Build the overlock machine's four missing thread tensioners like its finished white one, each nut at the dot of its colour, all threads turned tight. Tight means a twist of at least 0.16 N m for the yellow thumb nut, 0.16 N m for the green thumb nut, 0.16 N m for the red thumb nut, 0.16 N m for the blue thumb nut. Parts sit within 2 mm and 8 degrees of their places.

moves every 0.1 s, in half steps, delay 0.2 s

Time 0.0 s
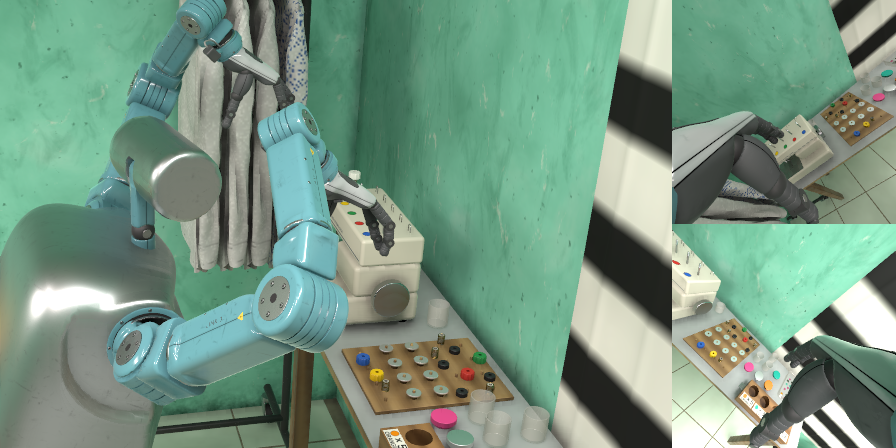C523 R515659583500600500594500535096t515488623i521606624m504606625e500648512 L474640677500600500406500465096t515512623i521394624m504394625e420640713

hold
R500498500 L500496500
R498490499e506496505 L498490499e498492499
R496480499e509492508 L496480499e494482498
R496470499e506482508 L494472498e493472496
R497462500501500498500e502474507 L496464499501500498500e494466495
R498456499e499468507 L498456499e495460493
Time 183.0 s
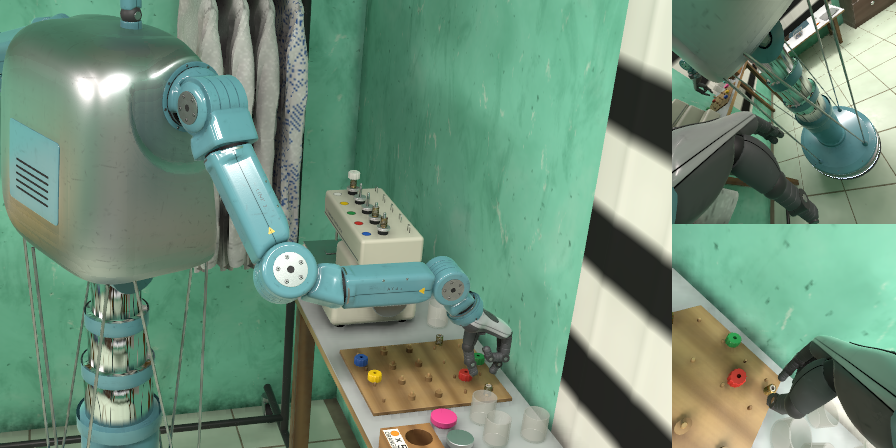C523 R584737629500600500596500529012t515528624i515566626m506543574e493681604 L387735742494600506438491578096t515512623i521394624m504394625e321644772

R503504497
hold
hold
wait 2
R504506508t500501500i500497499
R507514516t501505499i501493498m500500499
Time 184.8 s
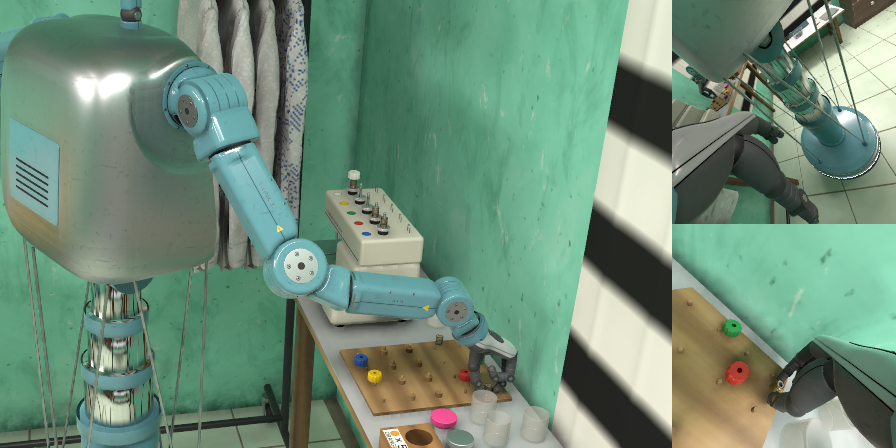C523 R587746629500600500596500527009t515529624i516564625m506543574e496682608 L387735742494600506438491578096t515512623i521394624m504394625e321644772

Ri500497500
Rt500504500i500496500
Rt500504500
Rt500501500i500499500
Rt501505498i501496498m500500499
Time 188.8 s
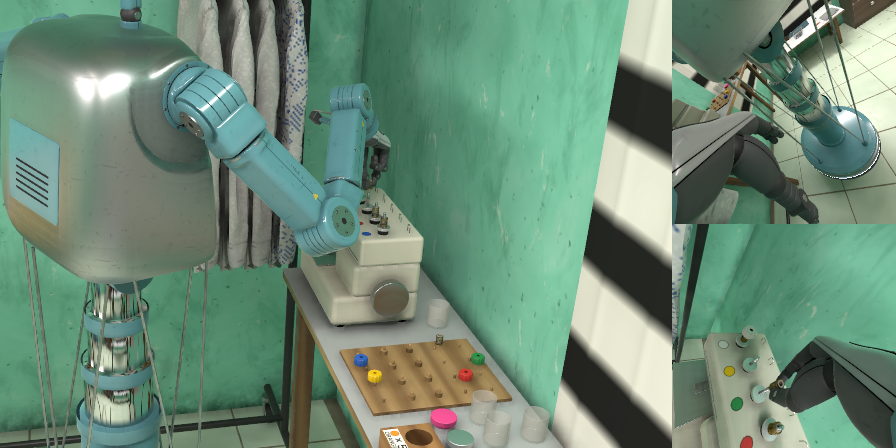C523 R531685723500600500564500577002t515536624i516559625m506545564e509678645 L387735742494600506438491578096t515512623i521394624m504394625e321644772

hold
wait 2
R503500500
R503502500
R503504500
R501508498
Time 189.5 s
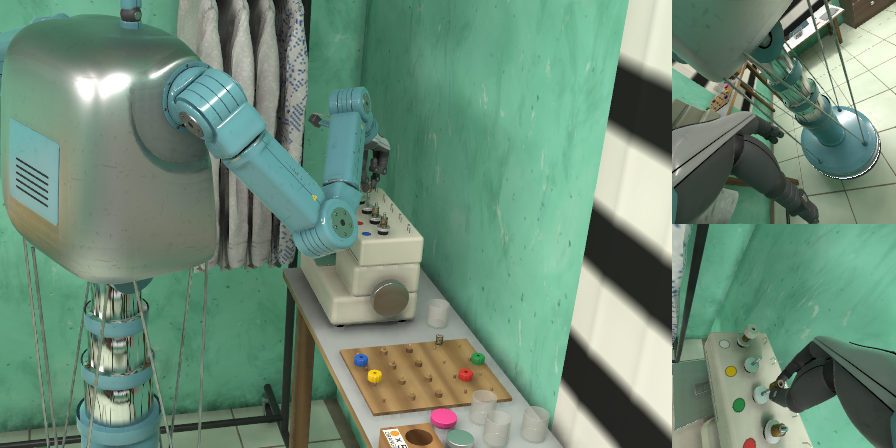C523 R531686723500600500564500577002t515536624i516559625m506545564e508679645 L387735742494600506438491578096t515512623i521394624m504394625e321644772

R500510500
R500508500
R500504500
hold
hold
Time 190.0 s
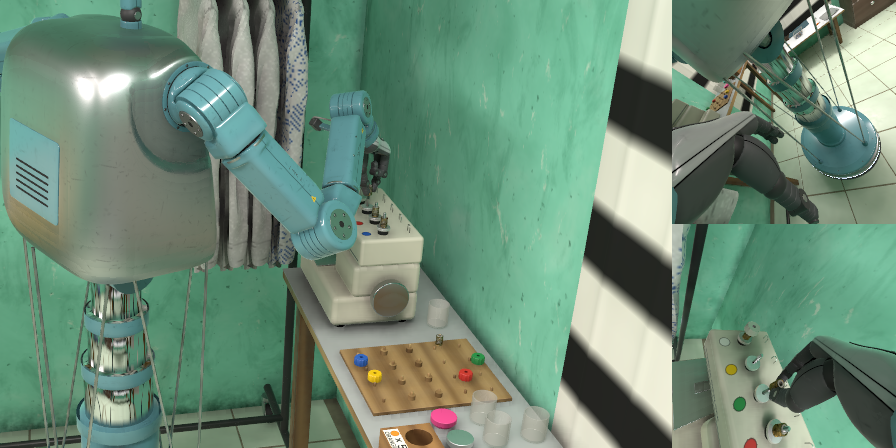C523 R531688723500600500564500577002t515536624i516559625m506545564e507679644 L387735742494600506438491578096t515512623i521394624m504394625e321644772

R500512500
R500522500
R500528500
R500526500
R500520500t500509497m500500499
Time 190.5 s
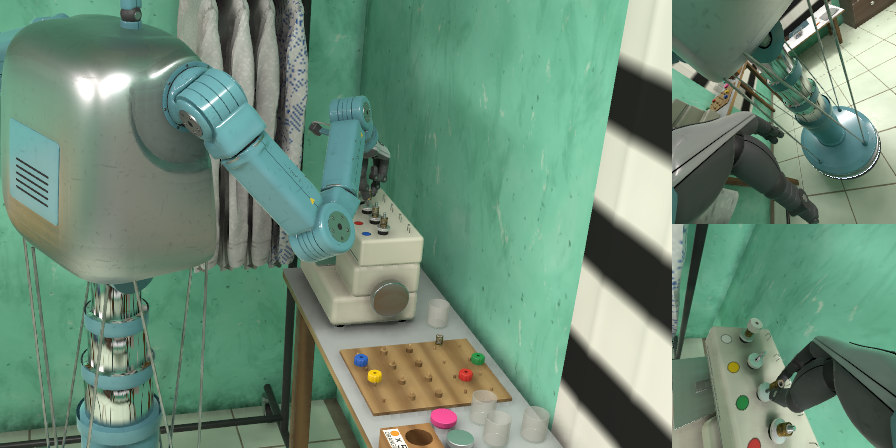C523 R531691723500600500564500577002t515536624i516559625m506545564e506680643 L387735742494600506438491578096t515512623i521394624m504394625e321644772

R500512500
hold
hold
Rt500507498i501494498
Rt500502499i500498499
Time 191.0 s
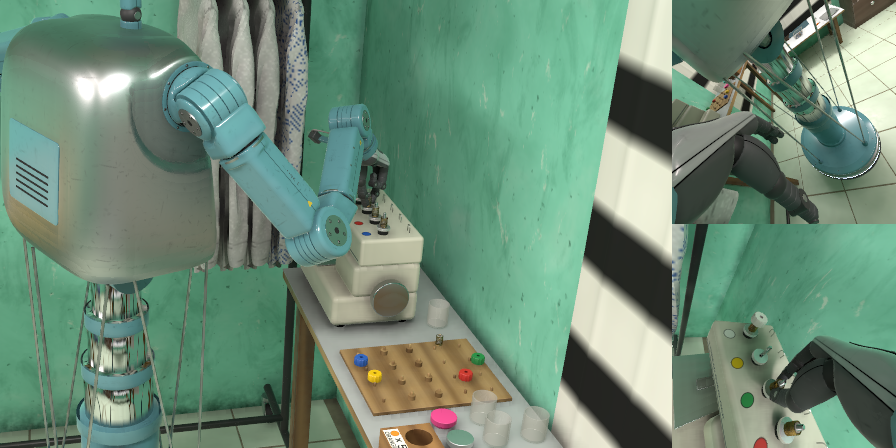C523 R531695723500600500564500577002t515536624i516559625m506545563e505681642 L387735742494600506438491578096t515512623i521394624m504394625e321644772

Rt500499500i500501500
Rt500499500i500501500
Rt500498500i500502500
Rt500498500i500502500
Rt501496500i500503500
Rt501496500m500500502
Rt500496500m500497504
Ri499502500m500499507
R500496500m500500504
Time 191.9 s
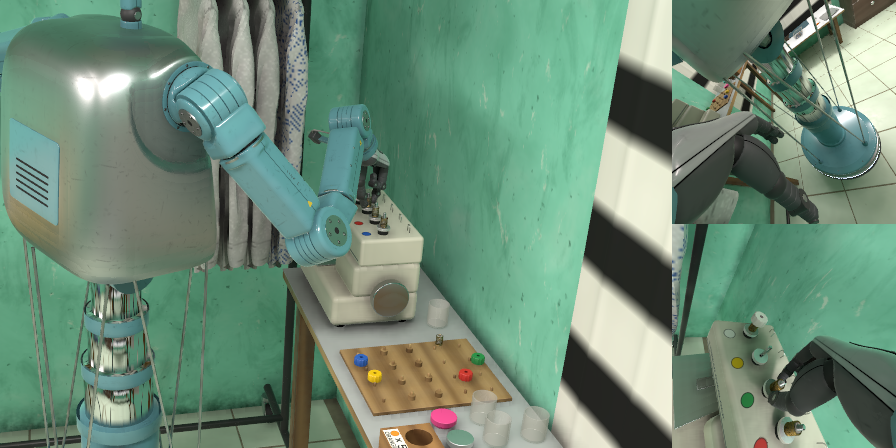C523 R531695723500600500564500577009t515530624i516564625m506545563e505681642 L387735742494600506438491578096t515512623i521394624m504394625e321644772

R500474500t500499500m500500503
R501450496m500500502
R508440472500496500500m500500502
R518442445500494500500m500500502
R524464418499488502500m500500502
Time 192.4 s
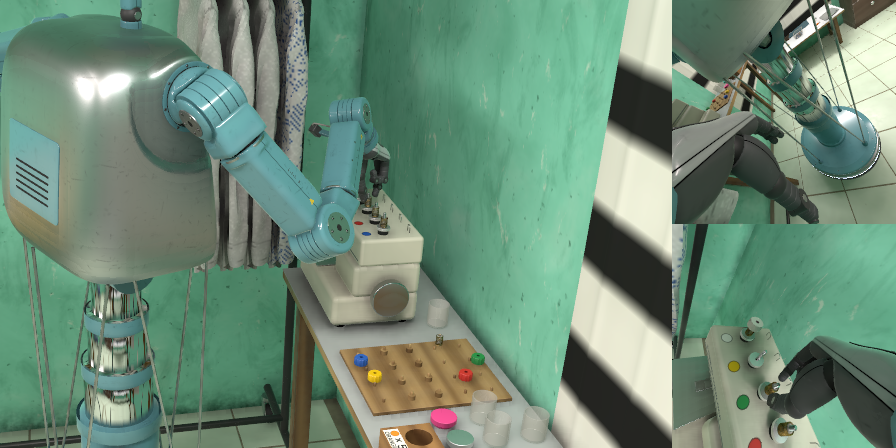C523 R531690723500600500564500577012t515528624i515566625m506543569e507680643 L387735742494600506438491578096t515512623i521394624m504394625e321644772

R529486404499480502500m500500502e504492414
R528496398500476500500m500500502
R529498397500478500500m500500502
R531498398499478502500m500501502
R533502399499476502500
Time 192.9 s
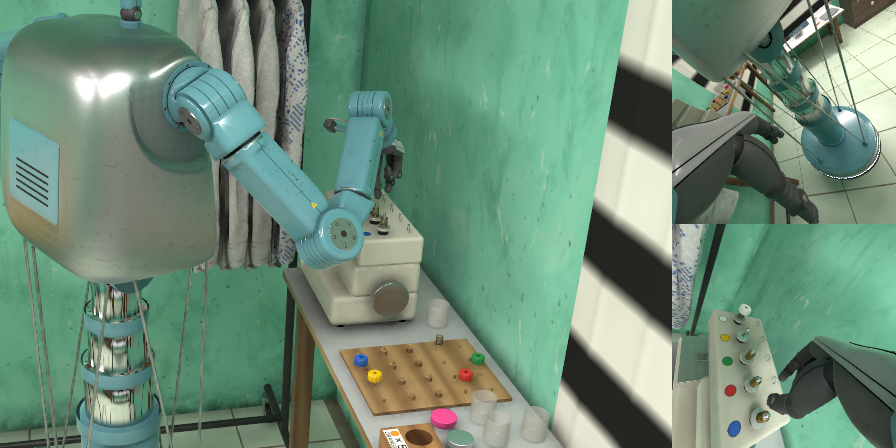C523 R538681702500600501553499585012t515528624i515566625m507543572e510676626 L387735742494600506438491578096t515512623i521394624m504394625e321644772

R536520407500476500500e475488427
R541540420500478500500e470498446
R545564441498478499500
R545582462498478499500
R545594481498478499500
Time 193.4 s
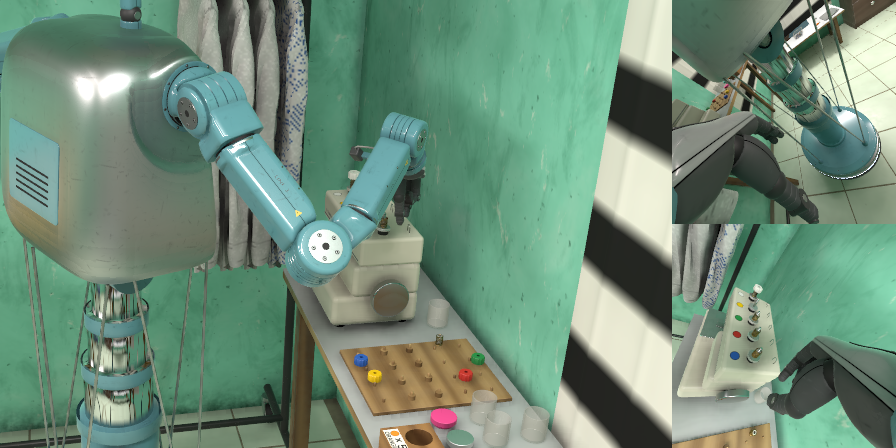C523 R547685678500600501534499594012t515528624i515566625m507543574e504673604 L387735742494600506438491578096t515512623i521394624m504394625e321644772

R542598491498478499500
R541598495498476499500
R542598496500476500500
R542598496500478500500
R539598497498478499500
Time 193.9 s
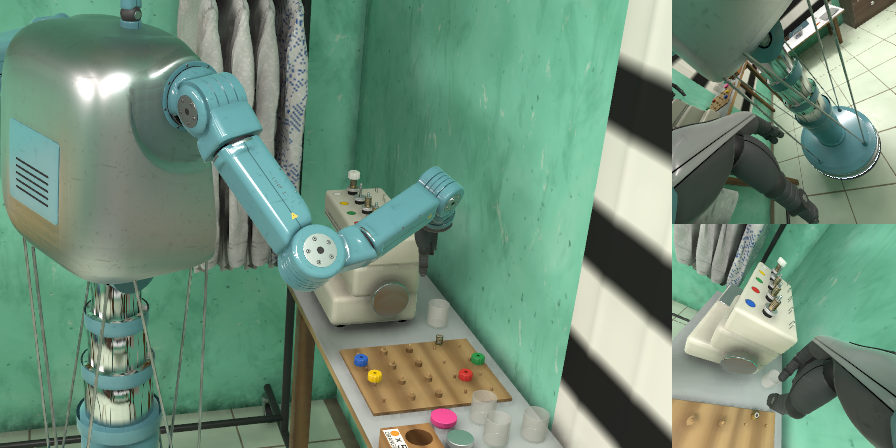C523 R558709672500600500514500599012t515528624i515566625m507543574e503675605 L387735742494600506438491578096t515512623i521394624m504394625e321644772

R537588497500480497500
R532576496500482497500
R525560495498486499500
R519544495498490499500
R513530498
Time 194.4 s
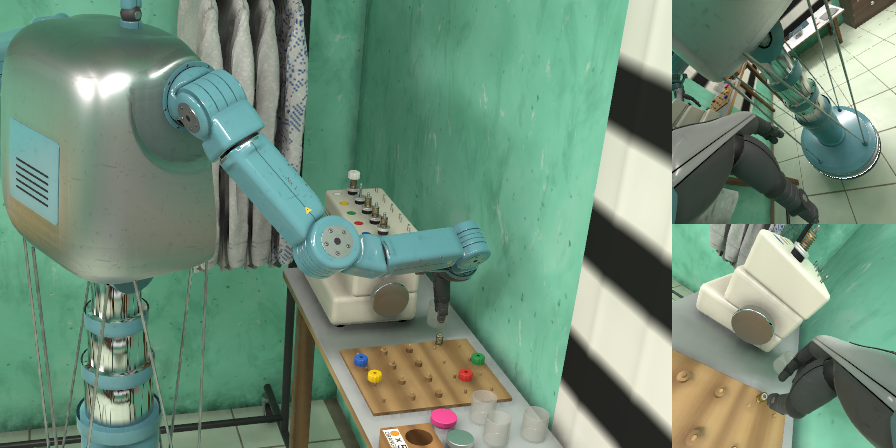C523 R568733671500600501494499600012t515528624i515566625m507543574e509675619 L387735742494600506438491578096t515512623i521394624m504394625e321644772

R507518498
R503510500
hold
hold
hold
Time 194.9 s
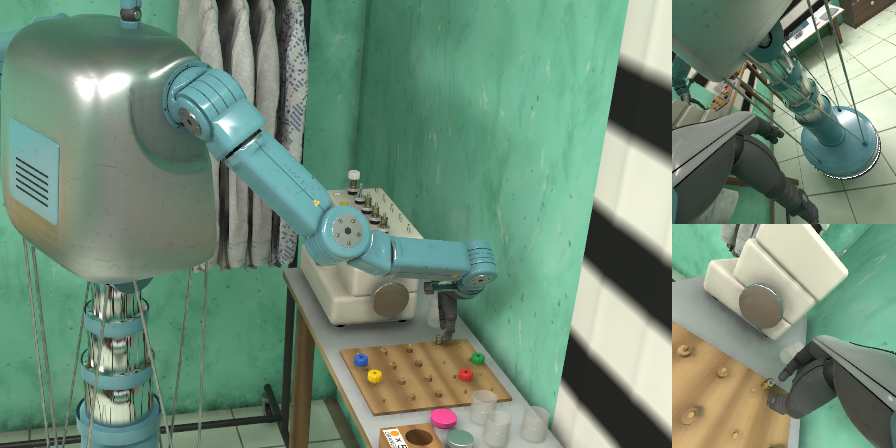C523 R571740671500600500490500599012t515528624i515566625m507543574e513673625 L387735742494600506438491578096t515512623i521394624m504394625e321644772

R501500498
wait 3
R492506506i500501500
R484512513t501504499i501497499m500500499
R488520511t500501500i500499500m499500500
R496526505t500501500i500499500
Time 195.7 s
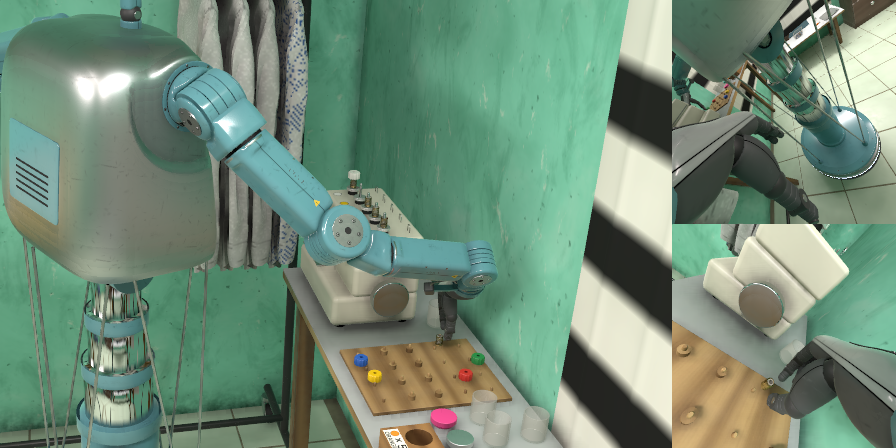C523 R571740671500600500490500599012t515528624i515566625m507543574e513673626 L387735742494600506438491578096t515512623i521394624m504394625e321644772

R500524500t500504499i500497499m500500499
R500516500t501509498i501492498m500500497
hold
Ri501495499m500500497
Ri501495499m500500497
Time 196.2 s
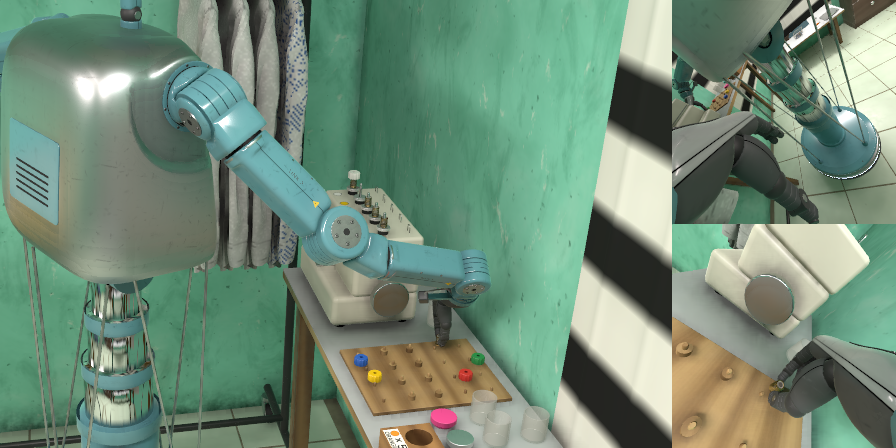C523 R569746672500600500490500599005t515533623i516562624m506543572e512674628 L387735742494600506438491578096t515512623i521394624m504394625e321644772

Rt500505499m500500497
Rm500500497
Rm500500497
Rt501506499i500495499m500500497
Rm500500497
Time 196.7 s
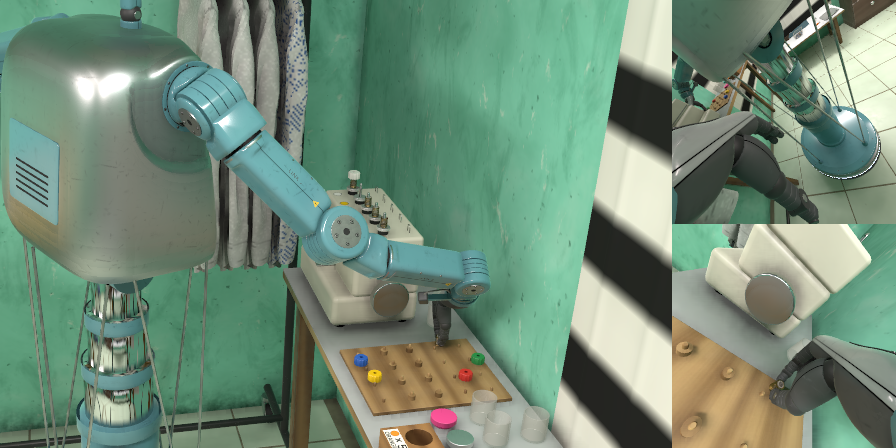C523 R569746672500600500490500599002t515535623i516560624m506543568e512674628 L387735742494600506438491578096t515512623i521394624m504394625e321644772

Ri500494499m500501498
R500490500t501507498i501493498m500501498
R500470500m500501499
R497446500500504500500i501492498m500501499
R490424502500508500500
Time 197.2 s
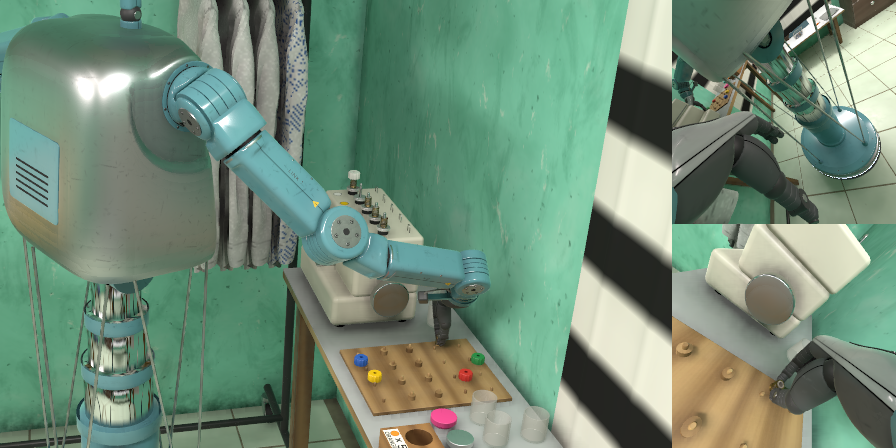C523 R569745672500600500490500599002t515535623i516560624m506544564e512675628 L387735742494600506438491578096t515512623i521394624m504394625e321644772

R480412502500514500500i501494498
R467406501502518501500i501493498
R461404503502520501500
R456402505502520501500t502508498e476500454
R456402505502520501500i501492498
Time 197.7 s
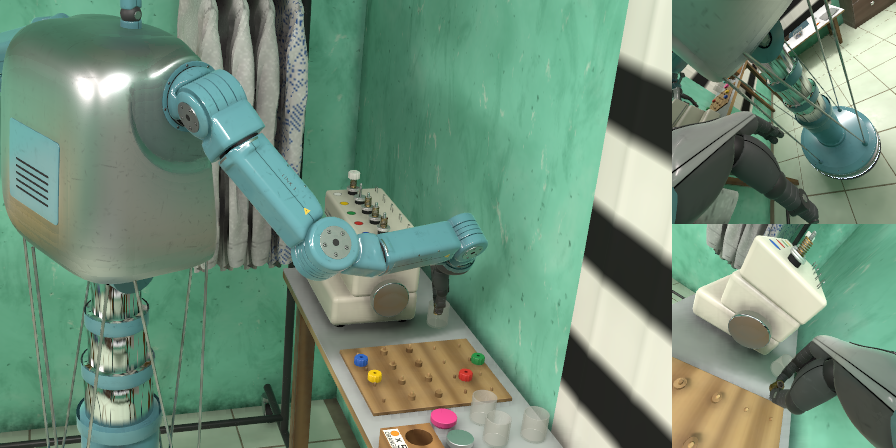C523 R565726673501600500499500600002t515535623i516560624m506545563e507675614 L387735742494600506438491578096t515512623i521394624m504394625e321644772

R456402505502522501500
R455404507499522502500
R455406510499522502500
R455412525502520501500
R453422544502520501500
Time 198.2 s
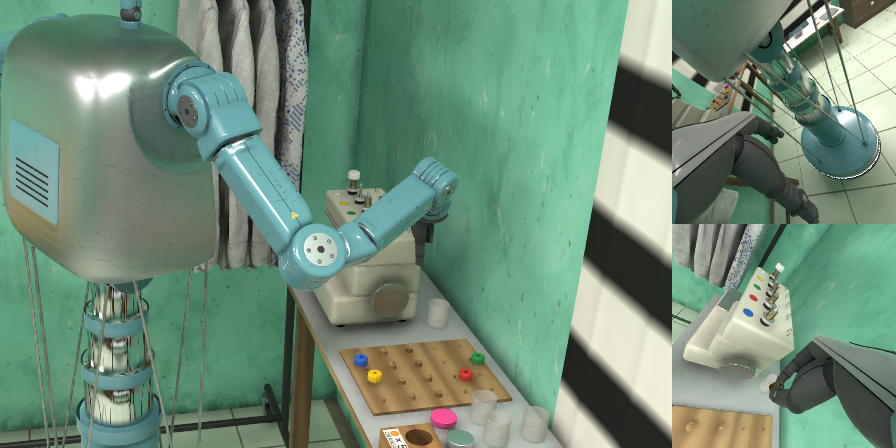C523 R554700674501600500519500598002t516536624i516560625m506545562e503674603 L387735742494600506438491578096t515512623i521394624m504394625e321644772

R455440566502522501500e526502543
R460466584500522503500e528510566
R466486597500520503500t501509498i502491497e525514582
R469496602500520500500e521516590
R469498602501522498500
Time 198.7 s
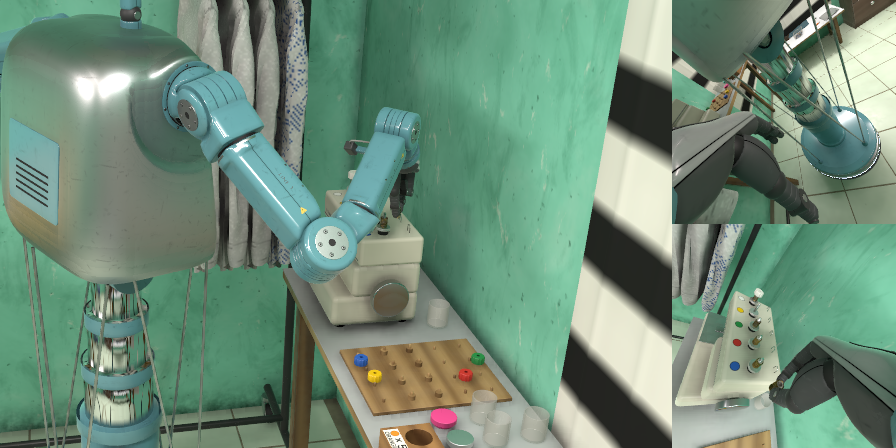C523 R542683687500600500537500593002t516535624i516560625m506545562e508673610 L387735742494600506438491578096t515512623i521394624m504394625e321644772

R469500602500522500500
R469500602502522501500
R471500603502520501500
R471500596501518498500
R475502586501514498500
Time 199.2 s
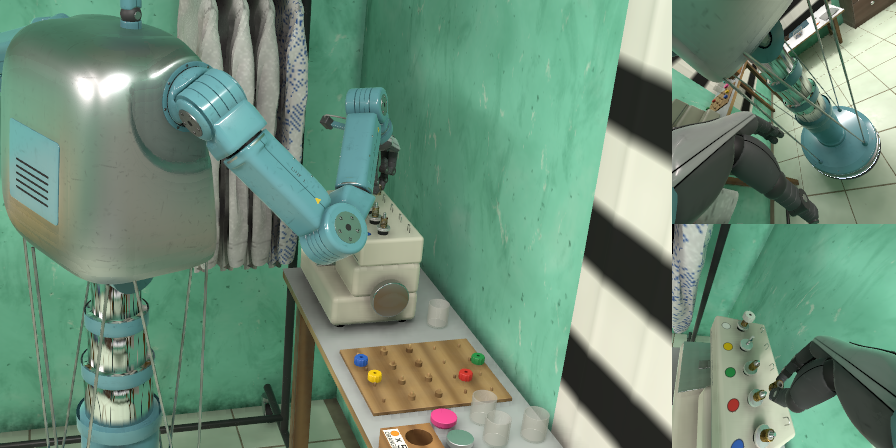C523 R534682714500600499555501584002t515536624i517560625m506545562e511676636 L387735742494600506438491578096t515512623i521394624m504394625e321644772

R479508569
R486514551t501507498i500493498
R491516532t501504499i500496499
R494514516500500500500t501503499i500497499m500499502
R498510506m500499503
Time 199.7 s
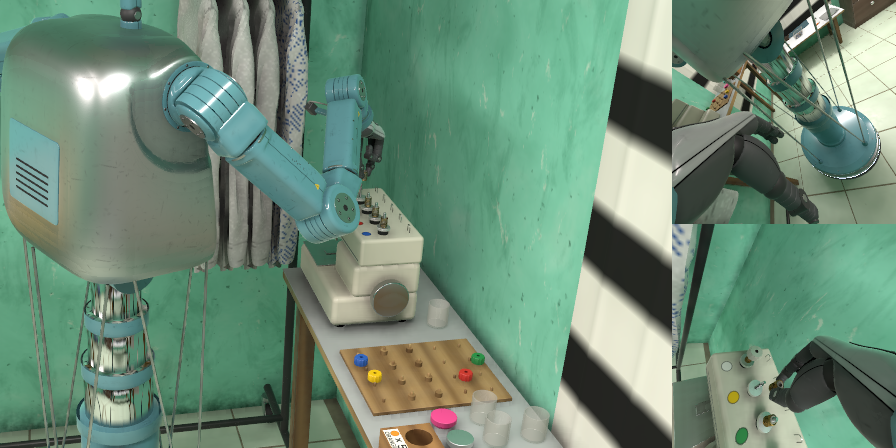C523 R528683734500600500563500578002t515535624i516560625m506545562e508676655 L387735742494600506438491578096t515512623i521394624m504394625e321644772

R499506502m500499503
Rm500500502
hold
hold
R503502500
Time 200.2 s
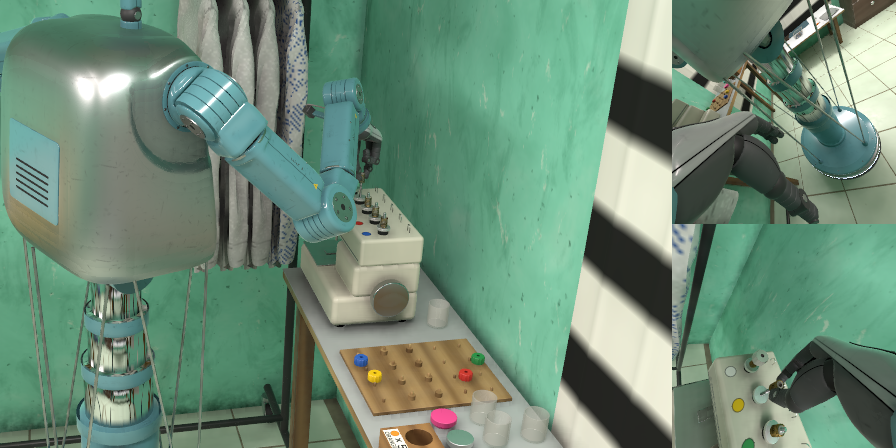C523 R527686737500600500563500578003t516535624i516560625m506544566e507676656 L387735742494600506438491578096t515512623i521394624m504394625e321644772

hold
R502506501
R500508500
R500510500
R500508500
hold
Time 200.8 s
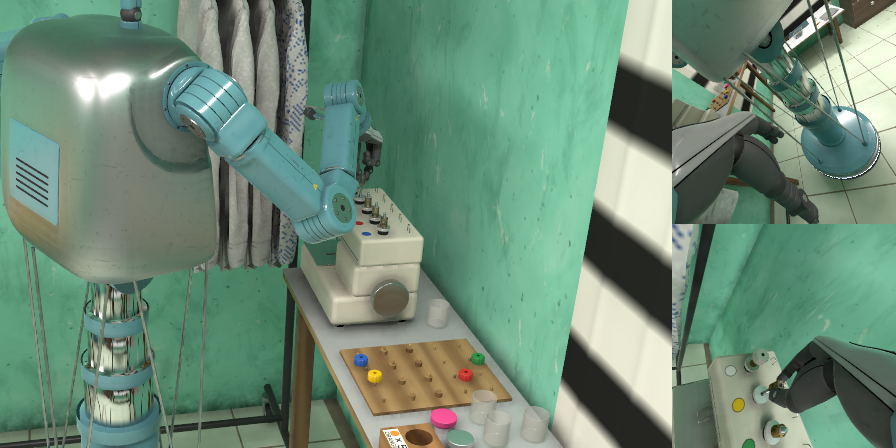C523 R528687737500600500563500578003t516535624i516560625m506544566e507676656 L387735742494600506438491578096t515512623i521394624m504394625e321644772

R500502500
hold
hold
hold
R500510500
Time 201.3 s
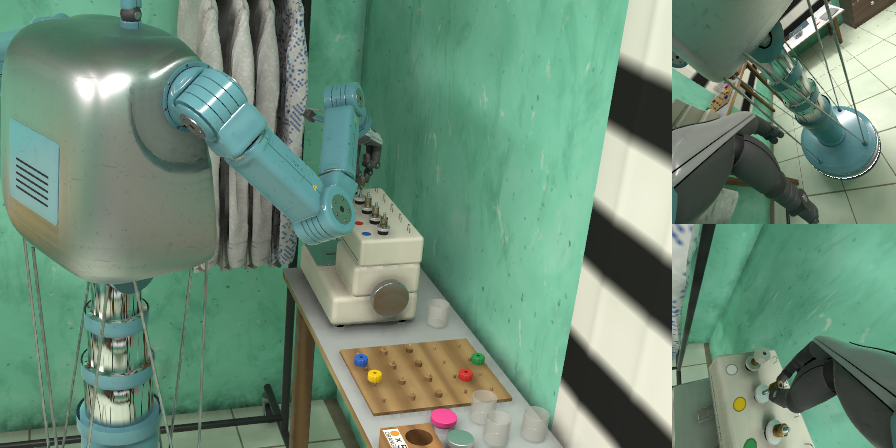C523 R528688737500600500563500578003t516535624i516560625m506544566e507677655 L387735742494600506438491578096t515512623i521394624m504394625e321644772

R500522500
R500528500
R500526500
R500520500
R500512500
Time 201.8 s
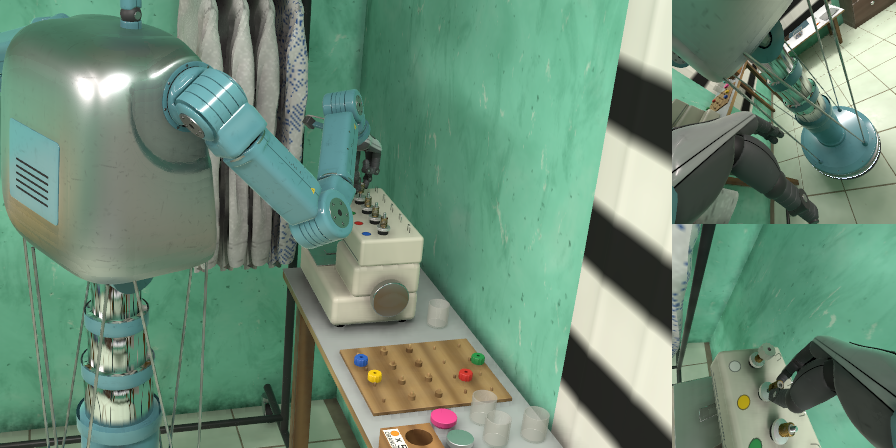C523 R528692737500600500563500578003t516535624i516560625m506544566e506678654 L387735742494600506438491578096t515512623i521394624m504394625e321644772

hold
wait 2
Rt500502500i500498500
Rt499500500i500500501
Rt500499500i500501500
Rt500498500i500501500
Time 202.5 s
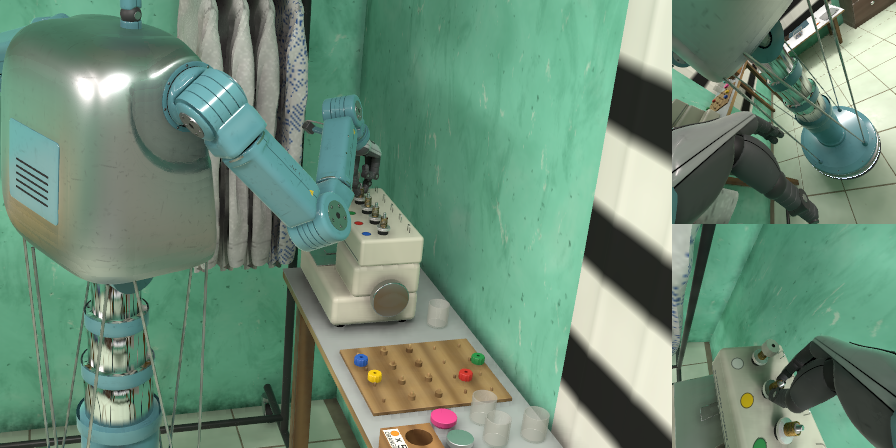C523 R527694737500600500563500578003t516534624i516560625m506544566e505679653 L387735742494600506438491578096t515512623i521394624m504394625e321644772

Rt500497500i500502499
Rt500497500i500503500
Rt500496500m500500502
Ri499502500m500498504
Rt500497500i499502500m500499504
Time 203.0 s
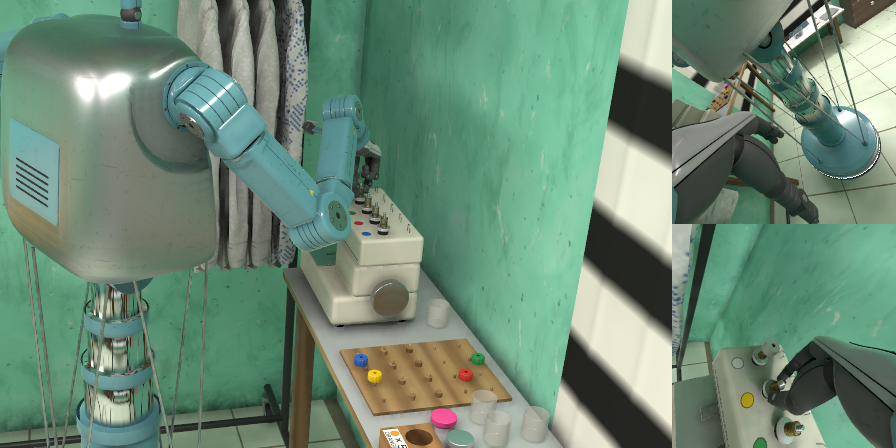C523 R528694737500600500563500578008t515531624i516563625m506544566e505679653 L387735742494600506438491578096t515512623i521394624m504394625e321644772

Rm500499504
R500484500
R500458500m500500502
R506442484m500500502
R514442452
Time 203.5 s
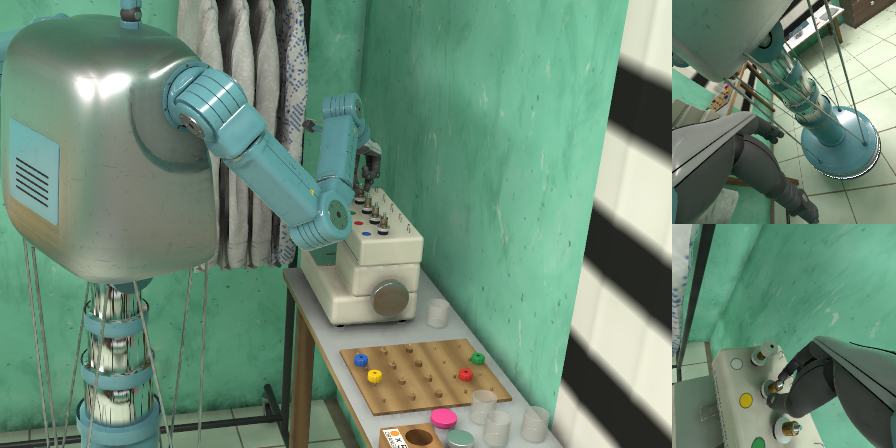C523 R528692736500600500563500578012t515528624i515566625m507542571e505679653 L387735742494600506438491578096t515512623i521394624m504394625e321644772

R524456421m500501502
R528478401
R530494392
R530498392
R532498394
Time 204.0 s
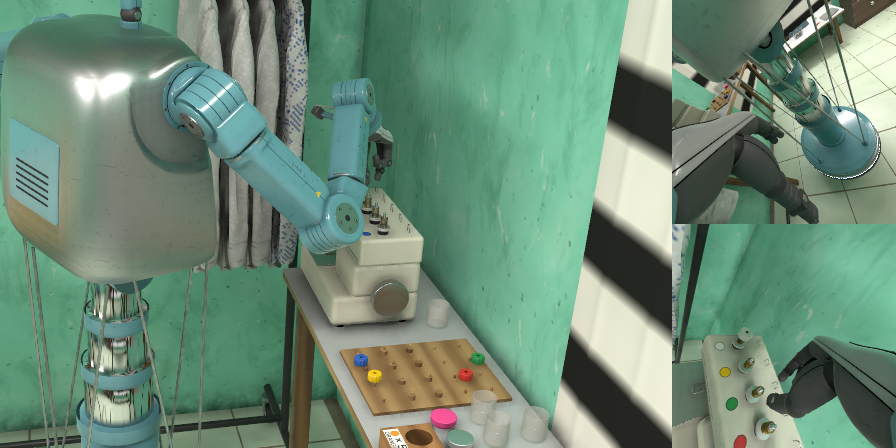C523 R533681719500600500563500578012t515528624i515566625m507543574e510676645 L387735742494600506438491578096t515512623i521394624m504394625e321644772

R532498394
R530498392
R530500392
R525512396e461494410
R517530399e443504415
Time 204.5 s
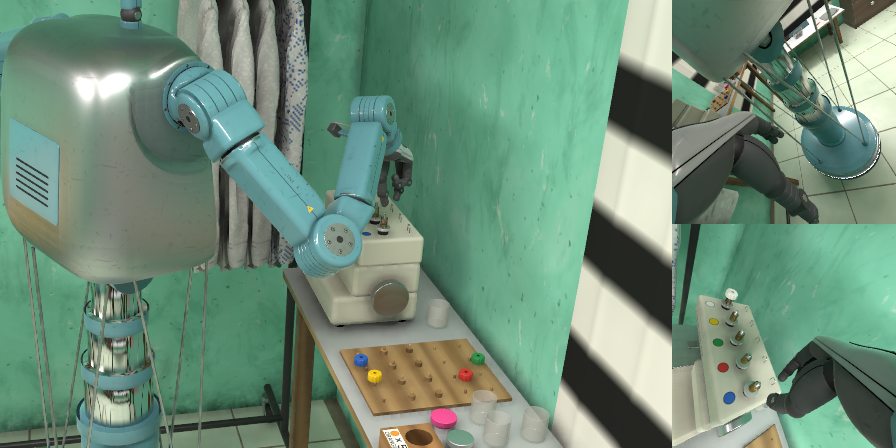C523 R541681691500600500563500578012t515528624i515566625m507543574e509675618 L387735742494600506438491578096t515512623i521394624m504394625e321644772

R504552409e427514425
R492574425
R482588441
R476596448
R472598453
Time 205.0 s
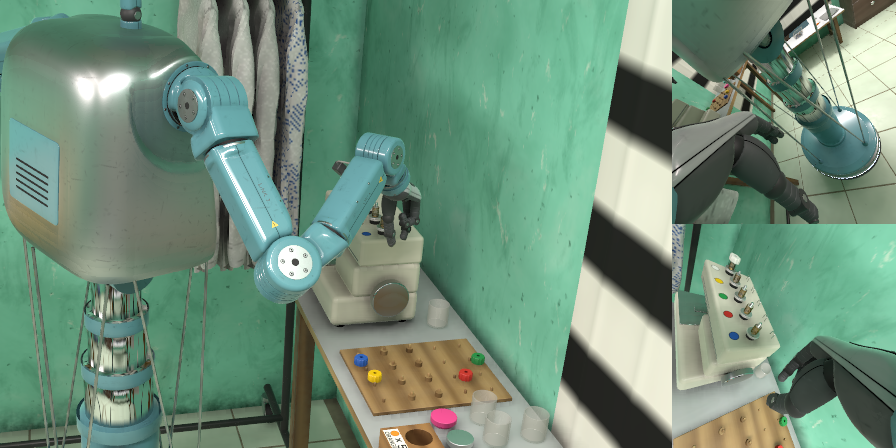C523 R543693668500600500563500578012t515528624i515566625m507543574e493677597 L387735742494600506438491578096t515512623i521394624m504394625e321644772

R472600456
R474600457
R474600457
R472594458
R476584464
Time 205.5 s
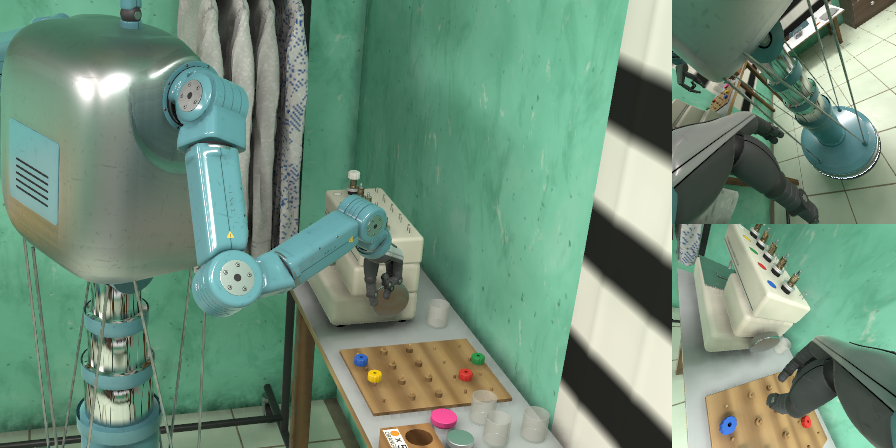C523 R536717656500600500563500578012t515528624i515566625m507543574e470681590 L387735742494600506438491578096t515512623i521394624m504394625e321644772

R480568470
R485552477e472502502
R490536484
R493524489
R497512495
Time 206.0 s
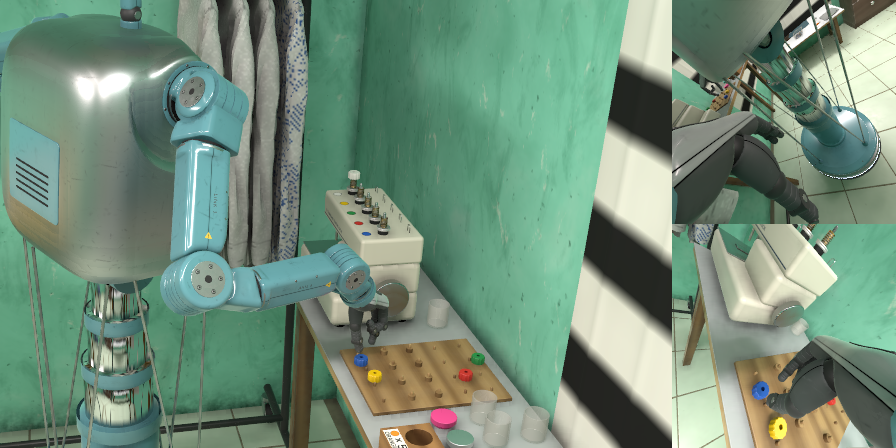C523 R530738647500600500563500578012t515528624i515566625m507543574e458681588 L387735742494600506438491578096t515512623i521394624m504394625e321644772

R498506499
hold
R500500500
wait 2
Rt500496500i500504500
hold
Rt500496500
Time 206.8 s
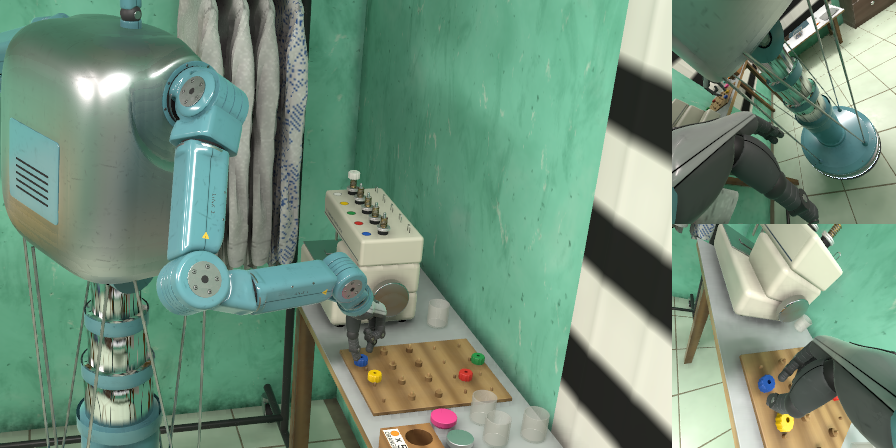C523 R530740646500600500563500578012t515528624i515566625m507543574e457681588 L387735742494600506438491578096t515512623i521394624m504394625e321644772

Ri500502500
R499504507
R499508517
R499516520
R498524512
R500524503
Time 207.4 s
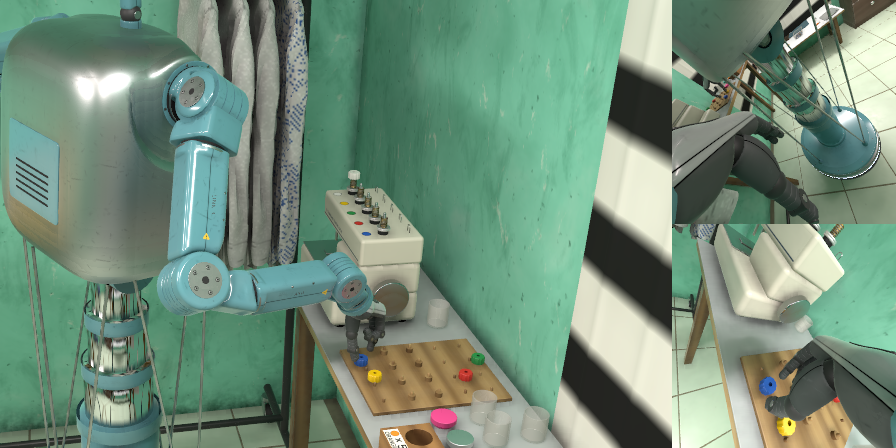C523 R530741648500600500563500578019t515523624i515570625m507543574e457681589 L387735742494600506438491578096t515512623i521394624m504394625e321644772

R500518500
R500512500
hold
hold
hold
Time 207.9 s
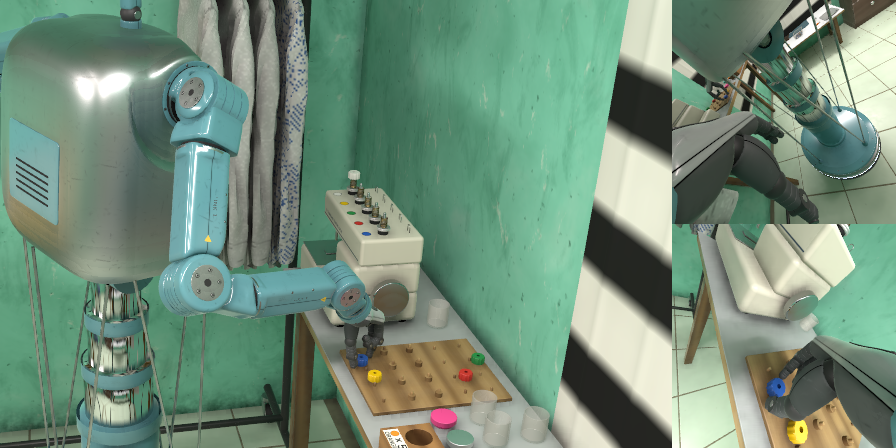C523 R529746649500600500563500578019t515523624i515570625m507543574e457683591 L387735742494600506438491578096t515512623i521394624m504394625e321644772

Rt500505500i500496500
hold
Rt500505500i500495500
Rt500505500i500495500
Rt500504500i500495500
Rt500501500i500498500
Rt501505498i501495498m500500499
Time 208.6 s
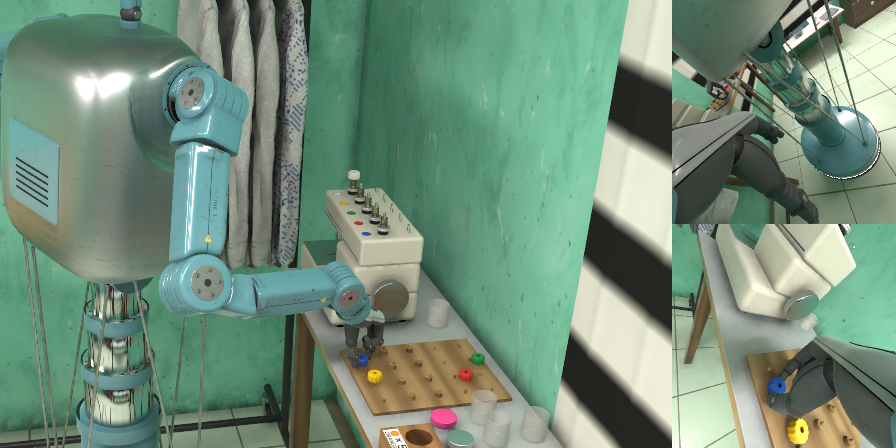C523 R529746649500600500563500578012t515528624i515566625m507543574e457683591 L387735742494600506438491578096t515512623i521394624m504394625e321644772

Rt501509497i501491497m500500497
Rt501510497i501491497
Rt501510498i501491498m500500497
R500488500m500500497
R500468500m500500497
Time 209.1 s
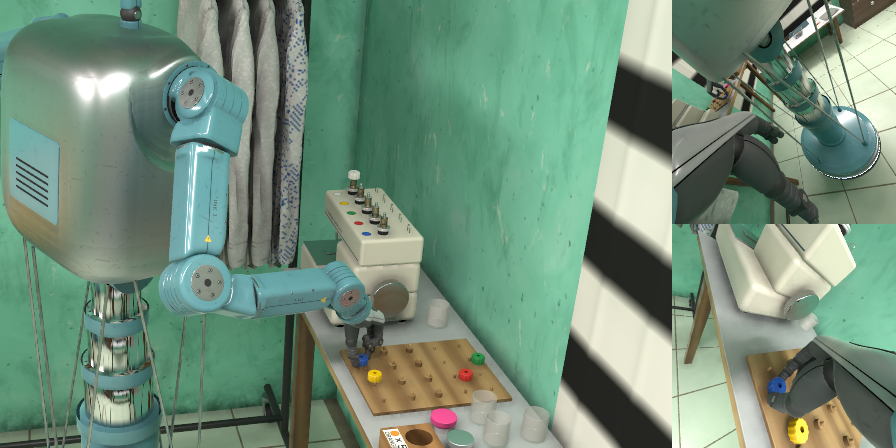C523 R529746649500600500563500578010t515530624i515564625m507544572e457683591 L387735742494600506438491578096t515512623i521394624m504394625e321644772

R517458504m500500497
R549462513
R574464523m500500497
R583460528
R567442533m500500497
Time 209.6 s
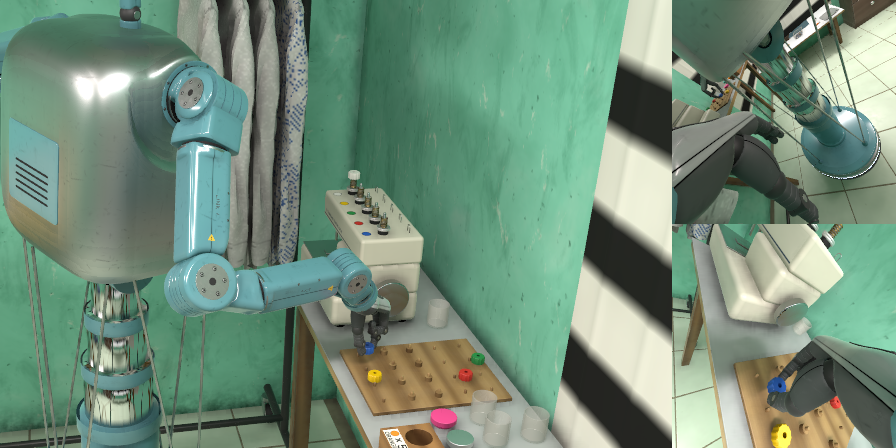C523 R534739650500600500563500578009t515530624i515564625m507544568e461683591 L387735742494600506438491578096t515512623i521394624m504394625e321644772

R538420535
R513406537e538498511
R502404535m500501498
R498404537
R498402537
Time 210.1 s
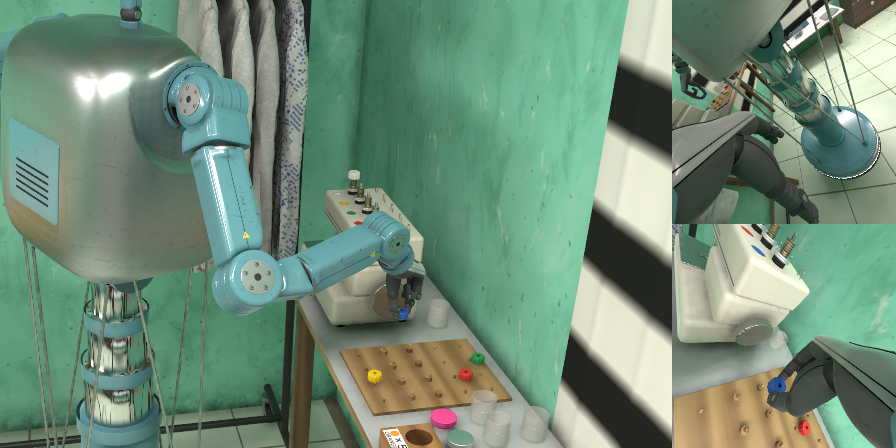C523 R547722659500600500563500578009t515530624i515564625m507544564e478682595 L387735742494600506438491578096t515512623i521394624m504394625e321644772

R495402537
R495404537
R494408545
R491414555
R483430570e563486556
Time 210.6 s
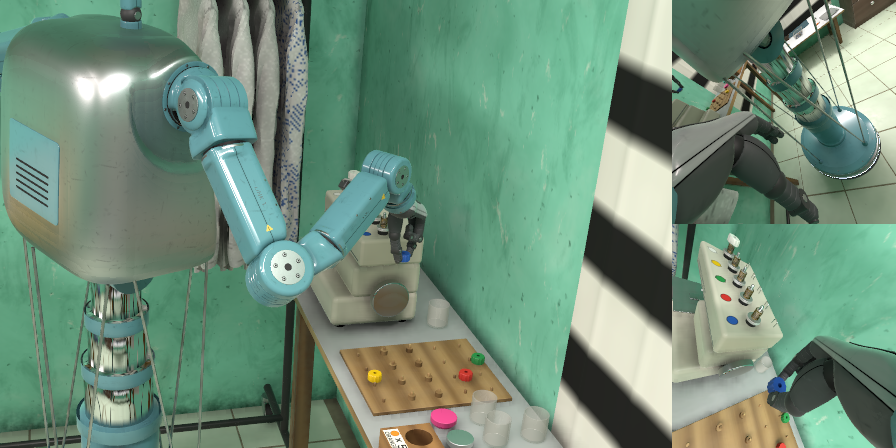C523 R547699668500600500563500578010t515530624i515564625m507545562e492679598 L387735742494600506438491578096t515512623i521394624m504394625e321644772

R477454583e553496571
R473476587
R473494582
R479510566
R487522544
